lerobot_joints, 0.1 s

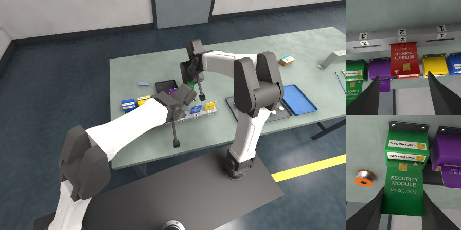R joints 0 20 100 25 94 6, 517 -307 915, 58 -7 -81, 13 99 0, 53. L joints 62 42 66 47 124 50, 361 -132 915, 66 -6 -75, 8 100 0, 70. Camera 19 -24 1493, 50 -19 -84, -35 -94 0
{"right_j1.pos": 0.1, "right_j2.pos": 19.6, "right_j3.pos": 100.3, "right_j4.pos": 24.6, "right_j5.pos": 94.3, "right_j6.pos": 5.9, "right_grip.pos": 71, "left_j1.pos": 62.4, "left_j2.pos": 42.0, "left_j3.pos": 65.6, "left_j4.pos": 47.1, "left_j5.pos": 123.7, "left_j6.pos": 49.9, "left_grip.pos": 94}

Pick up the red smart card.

{"right_j1.pos": 0.1, "right_j2.pos": 20.2, "right_j3.pos": 100.6, "right_j4.pos": 23.9, "right_j5.pos": 94.0, "right_j6.pos": 6.0, "right_grip.pos": 66, "left_j1.pos": 62.4, "left_j2.pos": 42.0, "left_j3.pos": 65.6, "left_j4.pos": 47.1, "left_j5.pos": 123.7, "left_j6.pos": 49.9, "left_grip.pos": 94}
